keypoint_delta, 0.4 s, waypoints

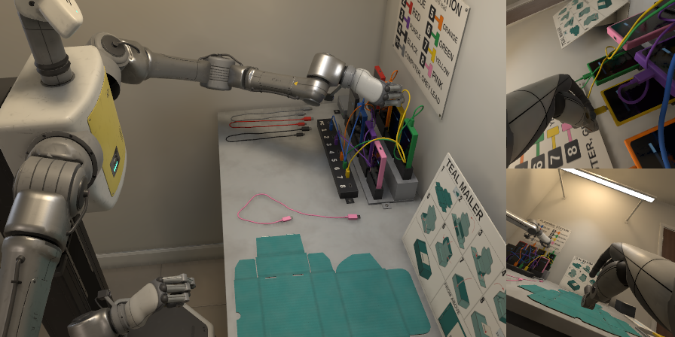R -179 925 662, 82 44 38, 47 -88 2, 9, tips 17 33 122, 18 68 124, 7 47 81, -11 44 71. L 387 753 1178, 91 27 32, -33 1 94, 0, tips 18 -44 123, 19 -57 124, 7 -49 68, -11 -47 60. Base. Camera 1025, -3 65 76, 100 4 0

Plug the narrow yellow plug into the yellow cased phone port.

R501500500500500500500500500t500500500i500500500m500500500r500500500 L501513500500503501500503501t505465477i508532473m500500500r500500500 B500500500
